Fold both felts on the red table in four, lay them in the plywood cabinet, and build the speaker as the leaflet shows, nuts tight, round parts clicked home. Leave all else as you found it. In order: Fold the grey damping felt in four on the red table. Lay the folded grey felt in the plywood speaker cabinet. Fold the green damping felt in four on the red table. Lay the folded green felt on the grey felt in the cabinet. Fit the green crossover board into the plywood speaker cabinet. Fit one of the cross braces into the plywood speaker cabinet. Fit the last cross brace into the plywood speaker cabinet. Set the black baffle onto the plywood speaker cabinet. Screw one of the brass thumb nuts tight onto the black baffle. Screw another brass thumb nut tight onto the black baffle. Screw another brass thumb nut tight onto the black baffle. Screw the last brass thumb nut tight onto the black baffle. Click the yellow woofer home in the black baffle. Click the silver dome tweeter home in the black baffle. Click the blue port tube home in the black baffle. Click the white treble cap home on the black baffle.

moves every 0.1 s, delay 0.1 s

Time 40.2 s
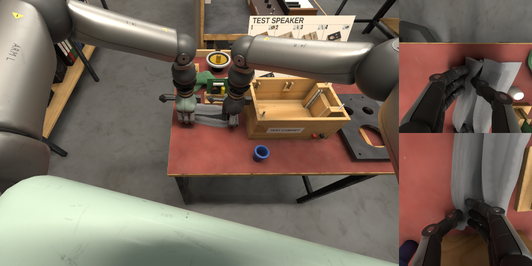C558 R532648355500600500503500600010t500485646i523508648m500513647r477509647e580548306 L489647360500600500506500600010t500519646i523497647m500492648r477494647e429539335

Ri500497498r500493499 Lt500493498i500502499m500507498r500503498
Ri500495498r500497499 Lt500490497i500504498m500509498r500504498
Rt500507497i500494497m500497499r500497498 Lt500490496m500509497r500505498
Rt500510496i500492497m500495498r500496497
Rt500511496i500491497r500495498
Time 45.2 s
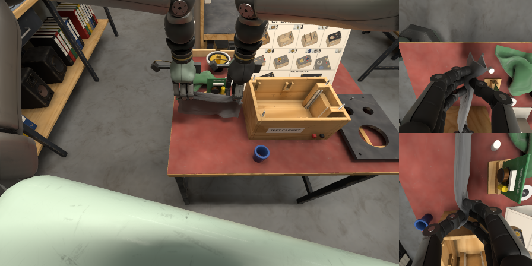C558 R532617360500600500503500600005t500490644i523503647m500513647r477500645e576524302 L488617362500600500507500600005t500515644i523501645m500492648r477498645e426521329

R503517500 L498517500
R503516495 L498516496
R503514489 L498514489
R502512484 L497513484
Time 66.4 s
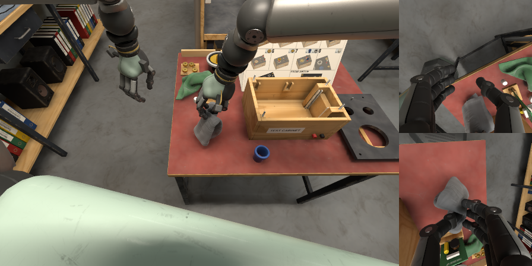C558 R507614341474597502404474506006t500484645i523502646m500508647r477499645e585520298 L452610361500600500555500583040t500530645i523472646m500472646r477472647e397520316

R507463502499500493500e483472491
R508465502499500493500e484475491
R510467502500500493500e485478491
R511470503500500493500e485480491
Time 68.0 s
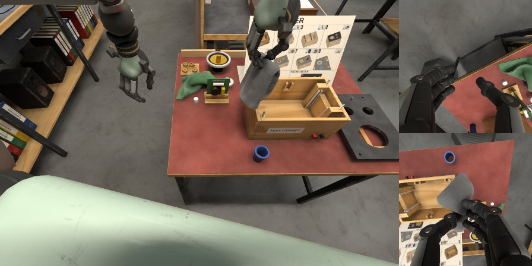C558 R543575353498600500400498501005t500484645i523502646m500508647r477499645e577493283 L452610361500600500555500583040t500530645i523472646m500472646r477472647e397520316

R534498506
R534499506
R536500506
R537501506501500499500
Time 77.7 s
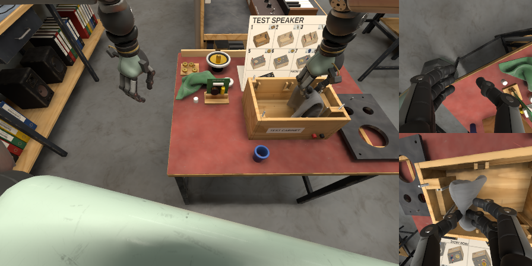C558 R598612360521598499402521500005t500485644i523522646m500508647r477518646e596515291 L452610361500600500555500583040t500530645i523472646m500472646r477472647e397520316

R481515499500500493500
R481515499500500494500
R483515498500500498500
R485515498500500502500
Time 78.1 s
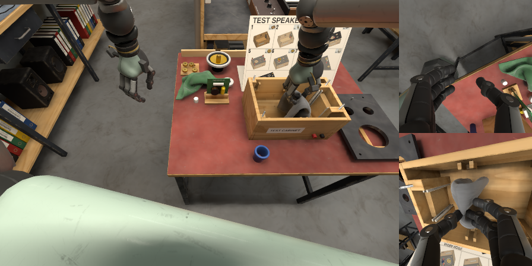C558 R590619360530595498405530500004t500486644i523522646m500508647r477518646e590518296 L452610361500600500555500583040t500530645i523472646m500472646r477472647e397520316

R486514498500500504500
R487514498500500504500
R487514499501500504500
R487513499501500505500e503515505
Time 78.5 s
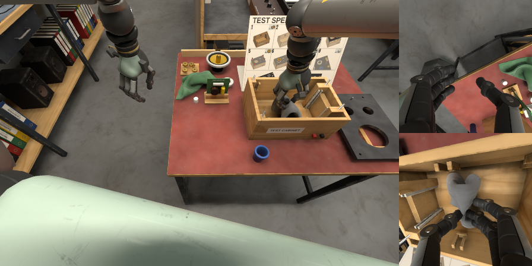C558 R584626360525597498403525500004t500486644i523522646m500508647r477518646e588522298 L452610361500600500555500583040t500530645i523472646m500472646r477472647e397520316

R488513499500500505500e504516504
R489512499500500505500
R489512499501500506500t500506498
R490512499501500507500
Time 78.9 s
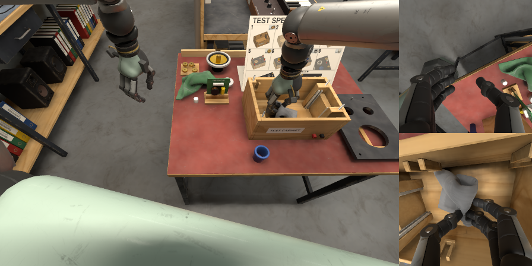C558 R578632361518598499402518500004t500486644i523522646m500508647r477518646e590527299 L452610361500600500555500583040t500530645i523472646m500472646r477472647e397520316

R491512499501500507500
R491511499500500507500
R491511499500500507500e509518500
R492510500501500507500
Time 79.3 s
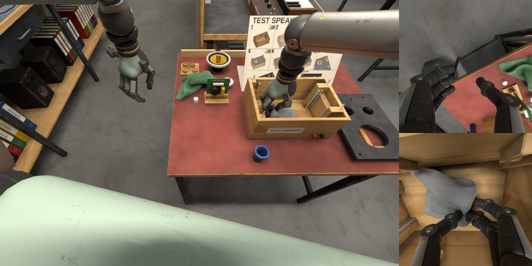C558 R574637361508600499400508500004t500487644i523522646m500508647r477518646e594531299 L452610361500600500555500583040t500530645i523472646m500472646r477472647e397520316

R495508499501500506500
R496505499500500504500
R498502498500500503500
hold
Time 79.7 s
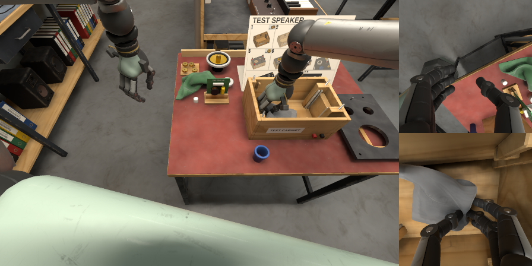C558 R571640361500600500400500500004t500487644i523522646m500508647r477518646e597536298 L452610361500600500555500583040t500530645i523472646m500472646r477472647e397520316

hold
R500499499
hold
R500499500500498500500
R500499500500496500500
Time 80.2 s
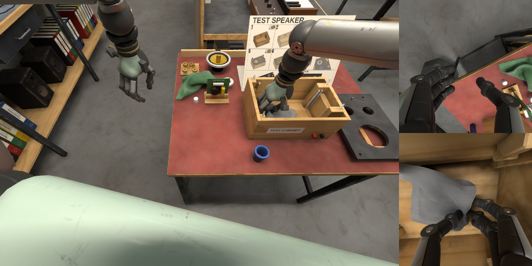C558 R571640361500600500400500500004t500487644i523522646m500508647r477518646e598536298 L452610361500600500555500583040t500530645i523472646m500472646r477472647e397520316

R500499501500494500500
R501499502500492500500
R501499502501491500500
R500499502501490500500
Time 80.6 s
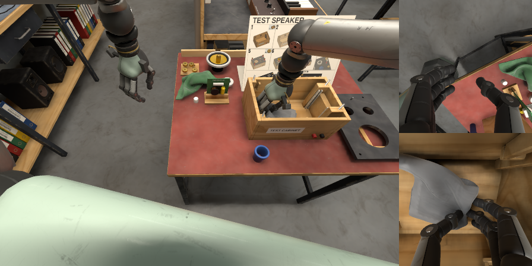C558 R571640362500600500401500490004t500487644i523522646m500508647r477518646e596536298 L452610361500600500555500583040t500530645i523472646m500472646r477472647e397520316

R500499502500490500500
R500498502500491500500
R501499502500491500500
R501499502500491500500
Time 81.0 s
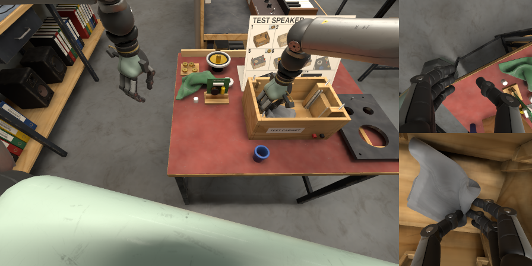C558 R571640363500600500403500475004t500487644i523522646m500508647r477518646e595535299 L452610361500600500555500583040t500530645i523472646m500472646r477472647e397520316

R500499501500493500500e498506502
R500499500501495500500
hold
R501499499500499500500
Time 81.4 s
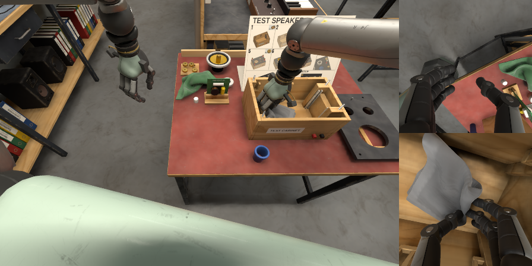C558 R571640364500600500406500466004t500487644i523522646m500508647r477518646e595537299 L452610361500600500556500583040t500530645i523472646m500472646r477472647e397520316

hold
hold
R503492498500503500500 L499499499
R506483498500506500500 L498498500
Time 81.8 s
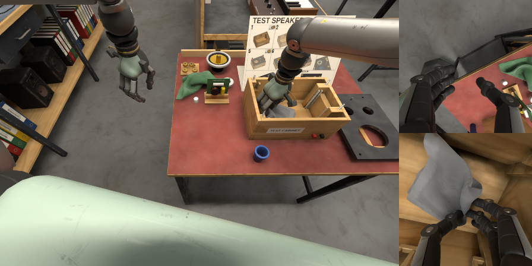C558 R571640364500600500406500466004t500487644i523522646m500508647r477518646e595536299 L452610361500600500556500583040t500530645i523472646m500472646r477472647e397520316

R509474497500509500500 L497496501
R511468496500512500500 L496495501
R511464496500513500500 L495496502
R509464496500513500500 L494496502
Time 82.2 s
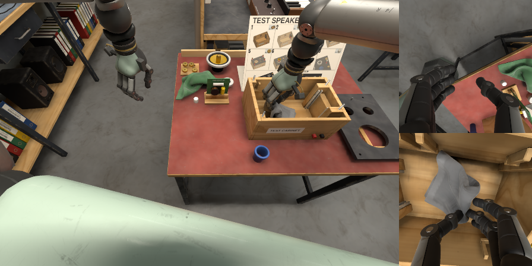C558 R575628364500600500402500481004t500487644i523522646m500508647r477518646e597531297 L450609362500600500556500583040t500530645i523472646m500472646r477472647e396520315

R506464496500513500500 L493496503
R504464497500512500500 L493496503
R502462497500507500500e492477495 L493496503
R500459497500503500500e488472495 L492496504
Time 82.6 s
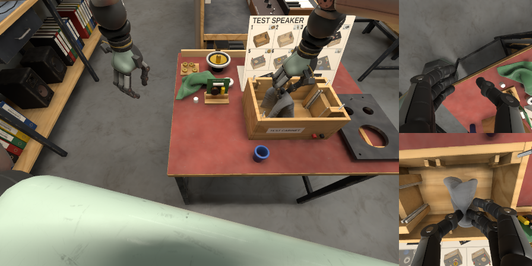C558 R577613363500600501400500499004t500487644i523522646m500508647r477518646e600524293 L447608364500600500556500583040t500530645i523472646m500472646r477472647e395520314

R499456497e485471495 L491496504
R498456497e483472494 L490496504
R498457497e481474494 L490497504
R498459498e478475495 L490496505
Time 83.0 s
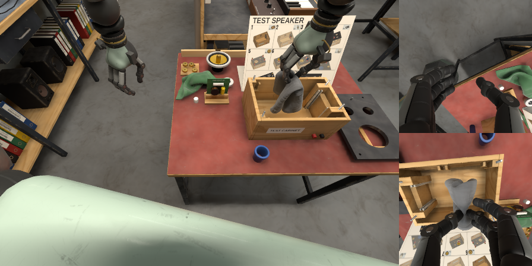C558 R577594362500600501400500500004t500487644i523522646m500508647r477518646e595511289 L443606366500600500556500583040t500530645i523472646m500472646r477472647e394520314

R497465497e480480496 L490496505
R496471497e484487498 L489496505
R495480496e488491499 L489497506
R492489494500501500500e490492499 L489496506
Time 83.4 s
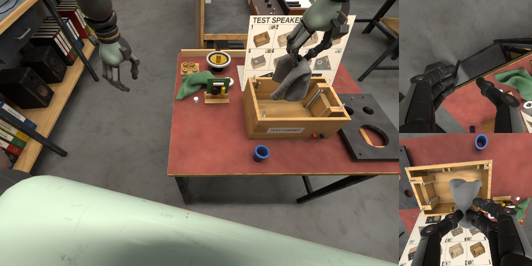C558 R575579362500600501400500500004t500487644i523522646m500508647r477518646e588502286 L438605369500600500556500583040t500530645i523472646m500472646r477472647e393520313

R484493492500502500500e491492498 L488496507
R476494489e492493498 L488496508
R468494486500501500500 L488496509
R463495485500502501500 L488496509
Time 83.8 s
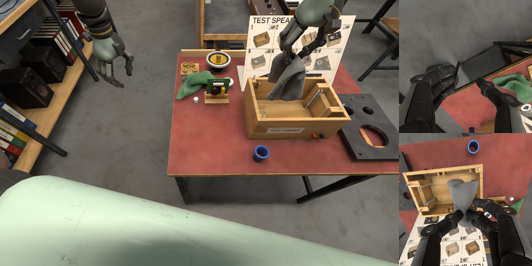C558 R566577358500600500400500502004t500487644i523522646m500508647r477518646e586497284 L433604373500600500555500583040t500530645i523472646m500472646r477472647e393520312

R460496485500502501500e486492499 L488496508
R459497485500502500500e482491499 L489496507
R459498485e483495502 L490497505
R460498486500501501500 L492497503
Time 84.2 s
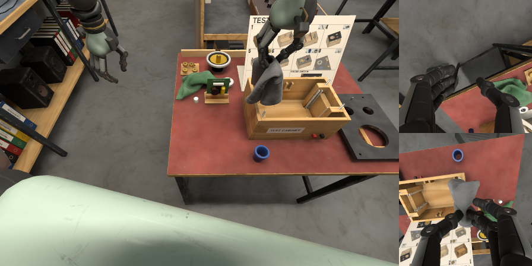C558 R549575353501600501400501505004t500487644i523522646m500508647r477518646e581494283 L428603377500600500556500583040t500530645i523472646m500472646r477472647e393520313

R463499488500501504500 L494498501
R467501490500501506500 L496499499
R468503491500501507500 L497499499
R468505490500500508500 L496499499
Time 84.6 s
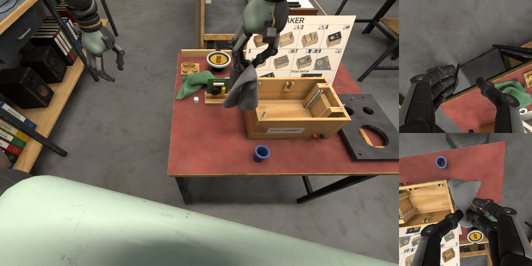C558 R532575348495600501400495506003t500487644i523522646m500508647r477518646e579494284 L425603378500600500556500583040t500530645i523472646m500472646r477472647e393520312

R467506490500500509500 L496499499
R467507490501500508500 L496499498
R467509491501500508500 L497498498
R467511491500500508500 L497499499
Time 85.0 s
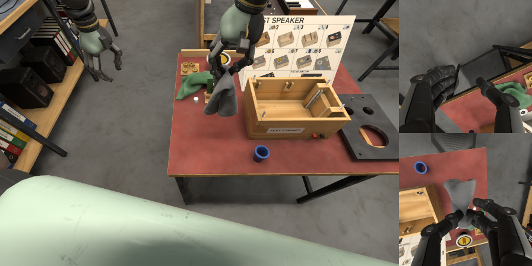C558 R517579345484599501402484506003t500487644i523522646m500508647r477518646e581499287 L423603378500600500556500583040t500530645i523472646m500472646r477472647e392520312

R468512492500500508500 L498499499
R468512492501500508500 L498499499
R468513493501500509500 L498498499
R468514494500500509500
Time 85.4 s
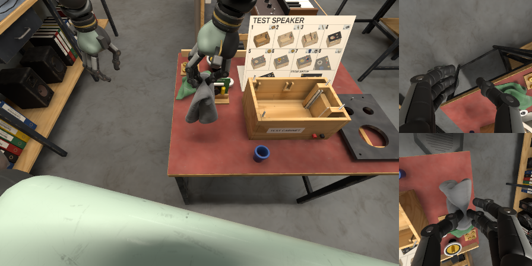C558 R502584342472596502404472506003t500488644i523522646m500508647r477518646e582506292 L421603378500600500555500583040t500530645i523472646m500472646r477472647e392520311

R469514495500500508500 L500499498
R469514496501500508500 L499499499
R469514498501500508500
R470514499501500508500
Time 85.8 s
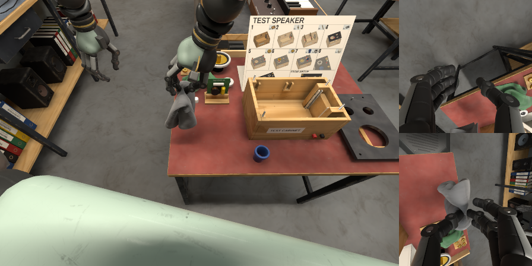C558 R488591341461592502408461506003t500488644i523522646m500509647r477518646e580514297 L421603378500600500555500583040t500530645i523472646m500472646r477472647e392520311

R468515500501500509500e490520511
R466516501501500510500
R466518501501500509500 L501499498
R467520501501500509500
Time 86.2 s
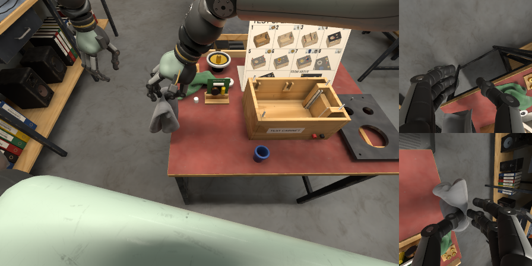C558 R473598342449586503414449506003t500488644i523522646m500509647r477518646e576523302 L421603378500600500556500583040t500530645i523472646m500472646r477472647e392520311

R471521500501500510500
R478522500501500509500
R486524499501500508500
R493526499501500506500e501525504
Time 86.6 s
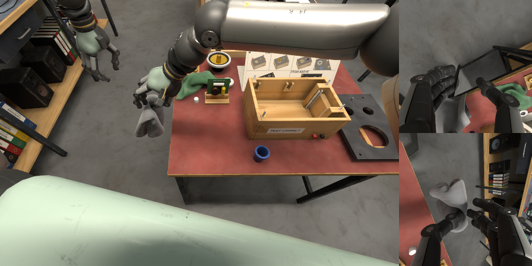C558 R460608342439579504421439505003t500488644i523522646m500509648r477518646e572536306 L421603378500600500555500583040t500530645i523472646m500472646r477472647e392520311

R497529499500500504500e500523503
R498531499500500503500e497522502
R499536499
R500536499501500501500
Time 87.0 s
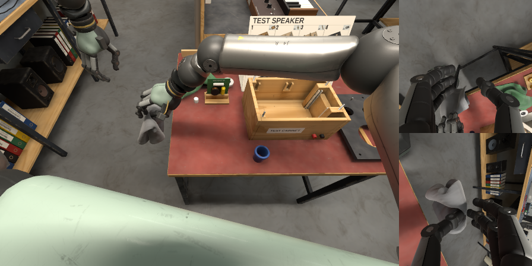C558 R458622342434575504425434505003t500488643i523522646m500509648r477518646e572545307 L421603378500600500555500583040t500530645i523472646m500472646r477472647e392520311

R500530499501500501500
R501522498500500501500
R501510498
R501502499
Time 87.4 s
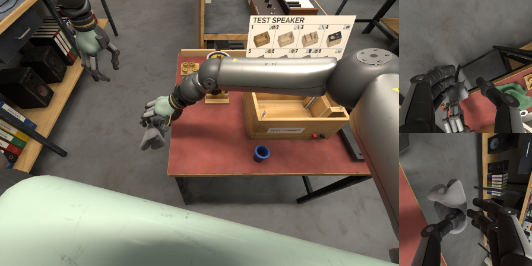C558 R458634342434575504426433505003t500488643i523522646m500509648r477518646e571555308 L421603378500600500555500583040t500530645i523472646m500472646r477472647e392520311

hold
hold
hold
hold
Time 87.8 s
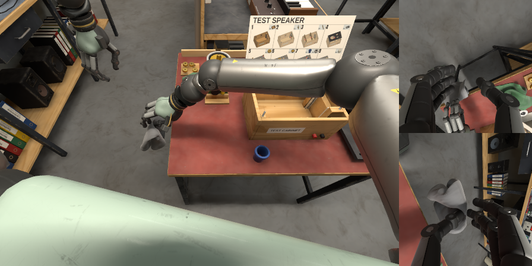C558 R458634342433575504426433505003t500488643i523522646m500509648r477518646e571555308 L421603378500600500555500583040t500530645i523472646m500472646r477472647e392520311

hold
hold
R501499499
hold
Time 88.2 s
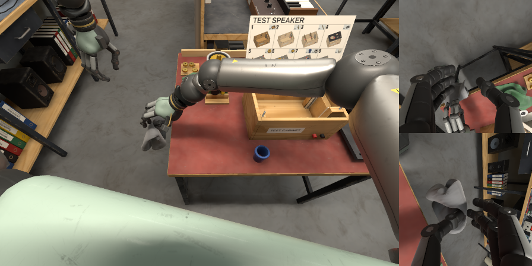C558 R458634342434575504426433505003t500488643i523522646m500509648r477518646e571555308 L421603378500600500555500583040t500530645i523472646m500472646r477472647e392520311

hold
hold
hold
hold
